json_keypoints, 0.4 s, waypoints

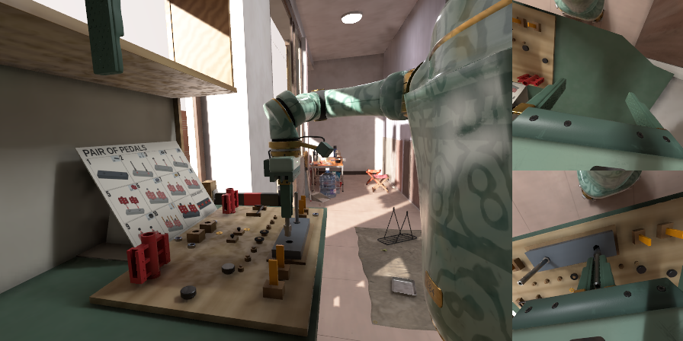R 378 -181 909, 0 0 -100, 4 100 0, 10. L 460 268 1141, 0 0 -100, 0 100 0, 110. Base. Camera 299 397 1078, 24 -96 -13, -97 -24 -5
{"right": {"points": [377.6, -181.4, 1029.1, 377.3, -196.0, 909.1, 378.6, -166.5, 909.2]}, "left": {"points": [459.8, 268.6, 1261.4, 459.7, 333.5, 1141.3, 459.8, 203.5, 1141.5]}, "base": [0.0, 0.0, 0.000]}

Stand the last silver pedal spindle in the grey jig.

{"right": {"points": [374.7, -180.4, 1021.2, 374.0, -190.0, 901.2, 374.9, -170.1, 901.3]}, "left": {"points": [460.0, 268.5, 1261.3, 459.9, 333.4, 1141.3, 460.0, 203.4, 1141.3]}}
